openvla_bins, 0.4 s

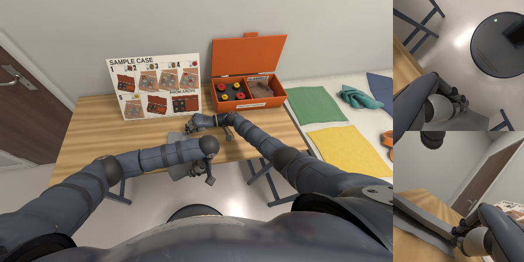R -43 4 760, -70 43 58, -71 -32 -62, 0, tips 16 44 124, 25 49 125, 6 45 124, -10 43 56, -22 42 51. L -24 178 660, -70 43 57, -70 -32 -63, 0, tips 17 -45 125, 26 -51 126, 6 -45 124, -10 -43 56, -22 -42 51. Base. Head -8 58. Camera 1526, 0 -53 -85

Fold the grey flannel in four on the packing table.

127 127 127 128 128 128 0 125 100 145 134 146 136 130 148 138 128 127 133 128 126 130 127 127 126 128 128 128 1 124 158 145 135 108 137 130 108 137 128 129 133 128 129 130 128 128 128 128 128
